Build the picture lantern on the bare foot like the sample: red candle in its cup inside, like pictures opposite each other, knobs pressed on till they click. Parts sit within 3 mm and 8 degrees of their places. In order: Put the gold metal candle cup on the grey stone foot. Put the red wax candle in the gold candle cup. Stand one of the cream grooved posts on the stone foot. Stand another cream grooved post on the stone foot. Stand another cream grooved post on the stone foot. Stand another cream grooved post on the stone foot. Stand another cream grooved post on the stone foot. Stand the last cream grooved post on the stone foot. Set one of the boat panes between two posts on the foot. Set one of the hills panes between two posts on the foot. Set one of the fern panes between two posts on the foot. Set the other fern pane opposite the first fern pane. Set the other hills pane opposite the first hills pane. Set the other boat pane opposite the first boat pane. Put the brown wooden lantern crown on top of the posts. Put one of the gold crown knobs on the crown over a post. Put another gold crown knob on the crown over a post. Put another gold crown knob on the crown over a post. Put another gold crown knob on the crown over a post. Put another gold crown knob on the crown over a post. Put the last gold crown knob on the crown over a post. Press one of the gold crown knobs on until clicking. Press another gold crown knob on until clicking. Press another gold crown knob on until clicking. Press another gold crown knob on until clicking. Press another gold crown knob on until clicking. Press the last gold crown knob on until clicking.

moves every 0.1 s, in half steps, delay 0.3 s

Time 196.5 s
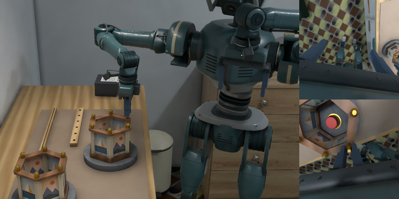C525 R482691627500600500511500599014e455635697 L566627540500600500407500537110e635585570

R500510500
R500510500
R500510500
R500508500
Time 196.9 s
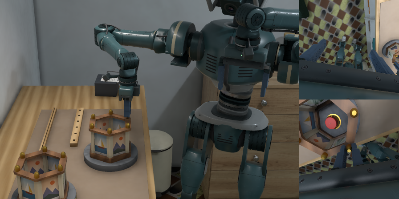C525 R482693627500600500511500599014e455635697 L566627540500600500407500537110e635585570

R500504500
hold
hold
R500502500500500500515
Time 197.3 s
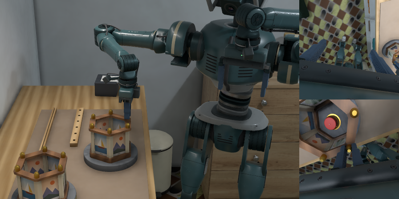C525 R482695627500600500511500599014e455635697 L566627540500600500407500537110e635585570

hold
R500500500
hold
R500492500
R500482500
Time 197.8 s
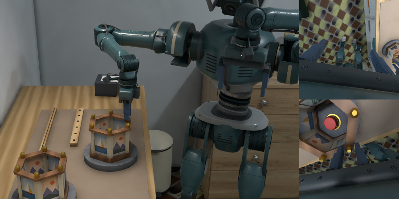C525 R482695627500600500511500599029e455635697 L566627540500600500407500537110e635585570

R500468500
R500454500
R500458500
R500478500501500498500
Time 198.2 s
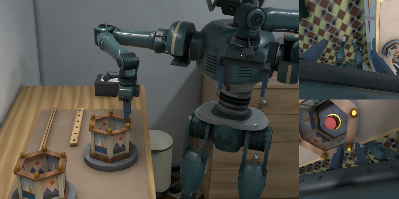C525 R482692627500600500511500599029e455635697 L566627540500600500407500537110e635585570

R501502498
R500516500
R500518500
R500510500
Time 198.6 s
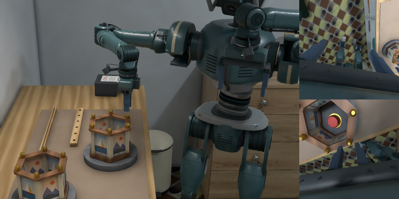C525 R482686627501600500511500599029e455634697 L566627540500600500407500537110e635585570

hold
hold
R500500500500500500470
hold
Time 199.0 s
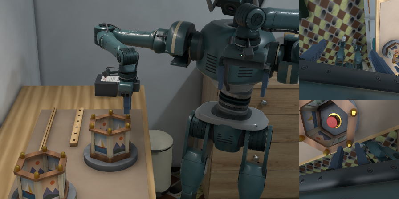C525 R482688627501600500511499599029e455634697 L566627540500600500407500537110e635585570

hold
hold
hold
hold
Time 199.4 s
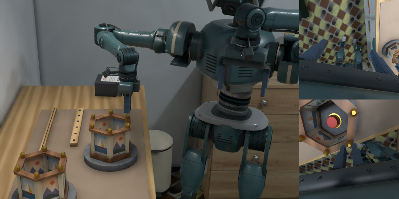C525 R482688627501600500511499599011e455634697 L566627540500600500407500537110e635585570

R500502500
R500510500
R500516500
R500516500
R500514500
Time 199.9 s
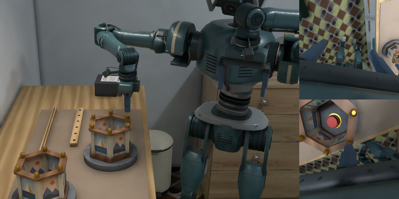C525 R482689627501600500511499599000e455634697 L566627540500600500407500537110e635585570

R500514500
R500518500
R500524500
R499526502
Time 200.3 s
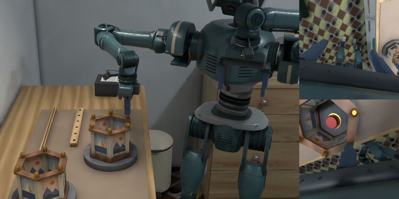C525 R482691627501600500511500599000e455634697 L566627540500600500407500537110e635585570

R499528502
hold
hold
R499512502
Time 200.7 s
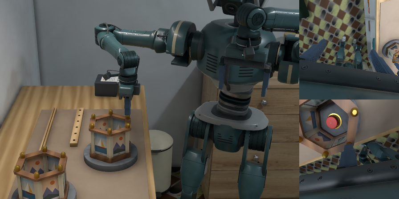C525 R482691627500600500511500599000e455634697 L567627541500600500407500537110e635585570

R496496505
R479476510
R461460520
R439472533
R424494540
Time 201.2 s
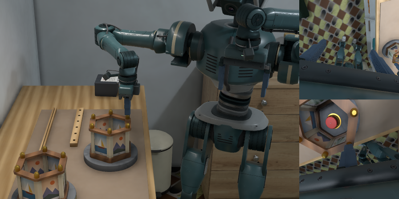C525 R482691627501600501511499599000e455634697 L566628540500600500407500537110e635585570

R437514532
R466524517
R489526507
R497524501
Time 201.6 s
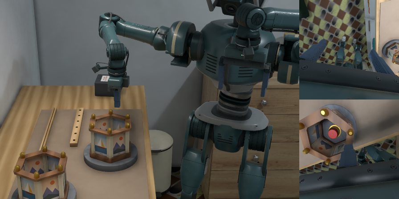C525 R470686633501600500511500599000e459624707 L566627540500600500407500537110e635585570

R500520500
R500518500
R500524500
R500528500
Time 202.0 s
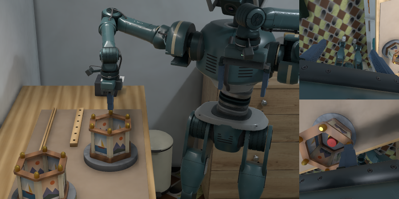C525 R465691636501600500511500599000e461621709 L566627540500600500407500537110e635585570

R501530503
hold
hold
hold
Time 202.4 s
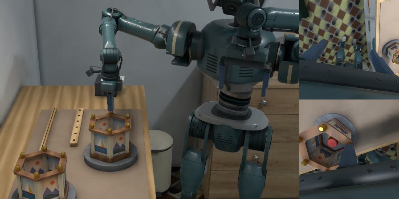C525 R465692635500600500511500599000e461621709 L567627541500600500407500537110e635585570

R500512500
R498496499e498510499
R483476489
R464460476
R442472462
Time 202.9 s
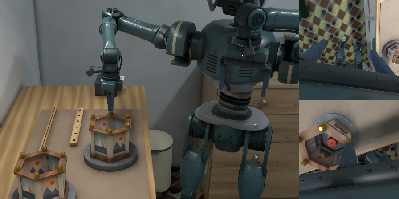C525 R465691636500600500511500599000e461621709 L567627540500600500407500537110e635585570

R428496452
R442516462
R467526479
R488526493
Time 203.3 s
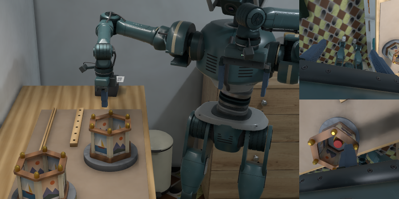C525 R458686631501600500511500599000e458626706 L567627541500600500407500537110e635585570

R496522499
R500520500
R500518500
R500524500
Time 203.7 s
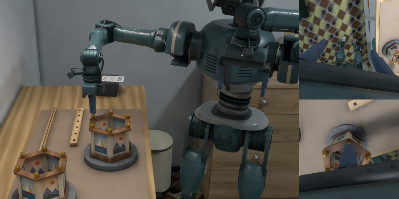C525 R449690625501600501511499599000e456632700 L566627540500600500407500537110e635585570

R500530500
hold
hold
R501512503
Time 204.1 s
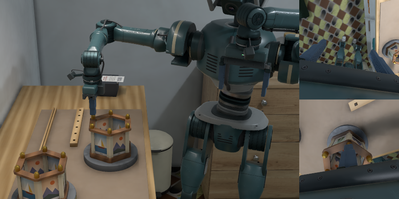C525 R449692625500600500511500599000e456631700 L567627541500600500407500537110e635585570

R501496498
R501476479
R503460456
R505472429
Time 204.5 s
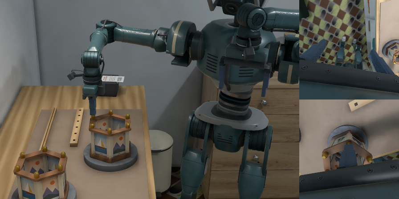C525 R449692625500600500511500599000e456632700 L567627541500600500407500537110e635585570

R504496412
R503516429
R501524462
R502526488
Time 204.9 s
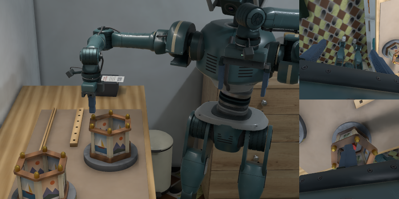C525 R450686617501600500511500599000e453639691 L566627541500600500407500537110e635585570

R501524498
R500520500
R500518500
R500524500
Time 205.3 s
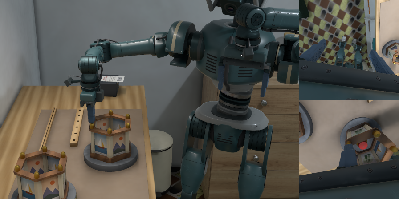C525 R450691607501600501511499599000e452647680 L566627540500600500407500537110e635585570

R499530502
hold
hold
hold
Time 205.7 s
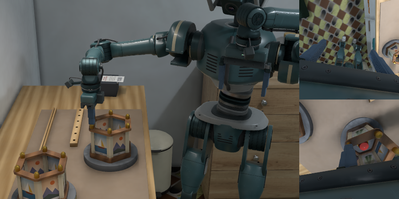C525 R450692606500600500511500599000e452647681 L567627541500600500407500537110e635585570

R501512503
R504496499
R519476490
R539460480
R565470468
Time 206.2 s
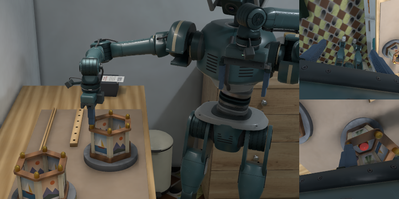C525 R450692607500600500511500599000e452647681 L567627541500600500407500537110e635585570

R578496461
R559516468e503514463
R532524482
R513526494
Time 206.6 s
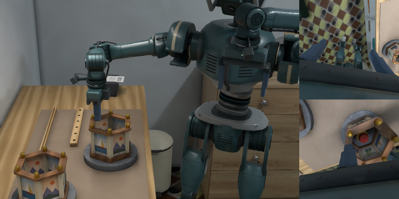C525 R458686603501600500511500599000e452649675 L566627541500600500407500537110e635585570

R504526499
R500520500
R500518500
R500524500
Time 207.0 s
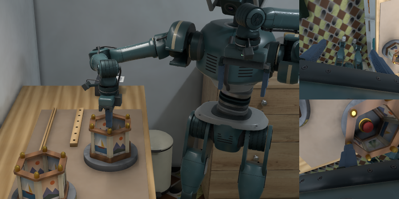C525 R467690598501600501511499599000e453651670 L566627540500600500407500537110e635585570

R499528502
R499528502
hold
hold
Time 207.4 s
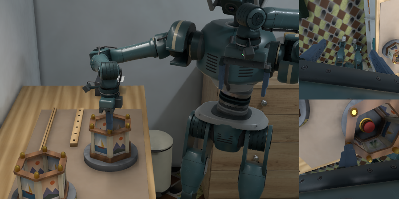C525 R467692598500600500511500599000e453652670 L567627541500600500407500537110e635585570

R499512502
R501496504
R515476512
R536460524
R560472539
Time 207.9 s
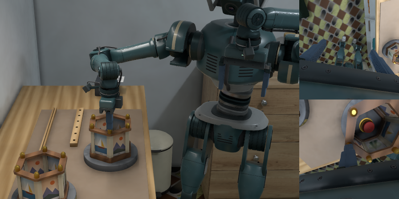C525 R467692598500600500511500599000e453652670 L566627540500600500407500537110e635585570

R572496548
R556514538
R533524521
R514526507
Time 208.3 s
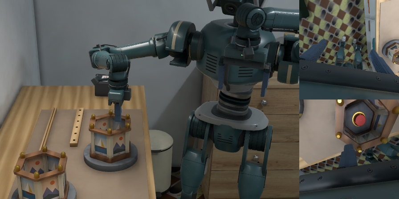C525 R477686604501600500511500599000e453650672 L566627540500600500407500537110e635585570

R504524501
R500520500
R498518499
R497524501
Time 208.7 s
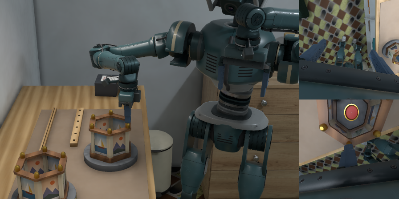C525 R483691608501600500511499599000e453650675 L566627540500600500407500537110e635585570

R497528501
R499528502
hold
hold
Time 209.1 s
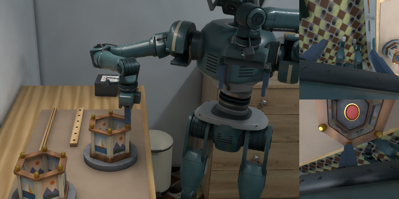C525 R483692608501600500511500599000e453650676 L567627541500600500407500537110e635585570

R497528501
R497526501503500499540
R497514501503500499540
R497498503503498499540
R495474513503498499540
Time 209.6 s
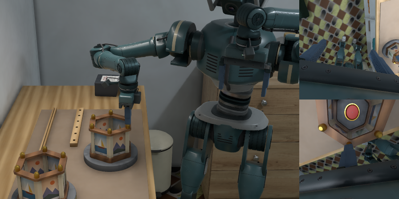C525 R483692608501600499511501599000e453650676 L567627541500600500407500537110e635585570

R488450527500500500540
R476446553
R466458577
R460472592
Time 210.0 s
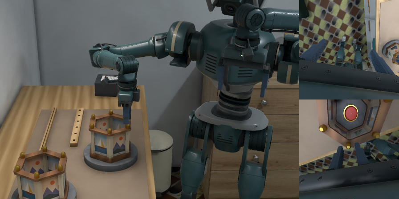C525 R482688610501600501510499599033e453650676 L566627540500600500407500537110e635585570

R458478597
R458482597
R456486597e576402613
R455488599
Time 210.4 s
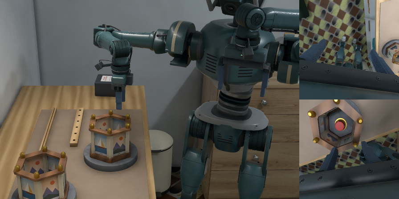C525 R475680626501600500511500599060e454635695 L566627540500600500407500537110e635585570

R455490599
R455492599
R455494599
R457496595
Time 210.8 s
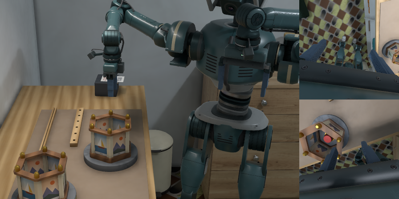C525 R465677647501600500511500599060e469614719 L566627540500600500407500537110e635585570

R462496586
R470498566
R480500542
R491500520
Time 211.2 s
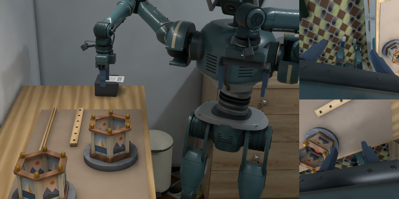C525 R456675667501600500511500599060e487607733 L566627540500600500407500537110e635585570

hold
hold
hold
hold
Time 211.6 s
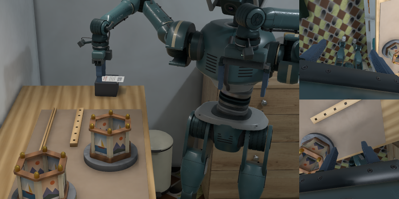C525 R452675676500600500511500599060e493606737 L566627540500600500407500537110e635585570

hold
hold
hold
hold
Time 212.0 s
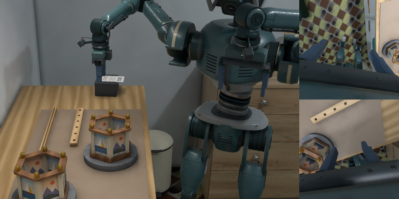C525 R452675675500600500511500599060e493606737 L566627540500600500407500537110e635585570

hold
hold
hold
hold
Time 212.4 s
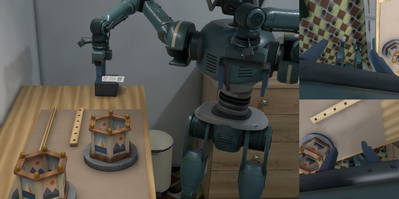C525 R452675675500600500511500599060e493606737 L566627540500600500407500537110e635585570

done
